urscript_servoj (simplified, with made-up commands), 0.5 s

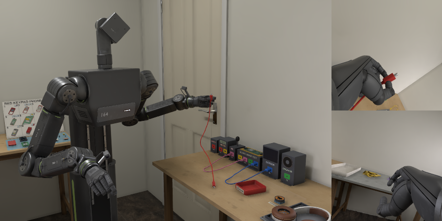R joints -16 23 3 129 1 -42 51, 482 -266 204, 62 24 -75, 76 -42 50, 17, tips 14 18 90, 14 60 92, 6 37 62, -8 34 55, -18 33 50. L joints -50 6 70 134 112 -25 37, 248 495 382, 93 -35 11, -35 -94 0, 1, tips 16 -29 90, 15 -47 91, 5 -38 53, -8 -37 47, -18 -35 43. Torso joints 820. Base. Camera 1222 -756 623, -71 68 -18, 69 72 -2
right: servoj([-0.2763, 0.3952, 0.0517, 2.2574, 0.0103, -0.7332, 0.8861])
right: rq_move(200)
right: set_thumb([0.014, 0.018, 0.090])
right: set_index([0.014, 0.060, 0.092])
right: set_middle([0.006, 0.037, 0.062])
right: set_ring([-0.008, 0.034, 0.055])
right: set_little([-0.018, 0.033, 0.050])
left: servoj([-0.8718, 0.1090, 1.2270, 2.3465, 1.9633, -0.4369, 0.6498])
left: rq_move(253)
left: set_thumb([0.016, -0.029, 0.090])
left: set_index([0.015, -0.047, 0.091])
left: set_middle([0.005, -0.038, 0.053])
left: set_ring([-0.008, -0.037, 0.047])
left: set_little([-0.018, -0.035, 0.043])
set_torso([0.820])
set_base([0.000, 0.000, 0.0000])

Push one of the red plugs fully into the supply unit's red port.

right: set_thumb([0.013, 0.018, 0.090])
right: set_ring([-0.008, 0.033, 0.055])
right: set_little([-0.018, 0.033, 0.049])
left: servoj([-0.9533, -0.0663, 1.3024, 2.3567, 1.0945, -0.4124, 1.2677])
left: rq_move(255)
left: set_thumb([0.020, -0.055, 0.070])
left: set_index([0.023, -0.021, 0.067])
left: set_middle([0.005, -0.038, 0.052])
left: set_ring([-0.009, -0.037, 0.046])
left: set_little([-0.018, -0.035, 0.042])
set_base([0.000, 0.000, -0.0006])
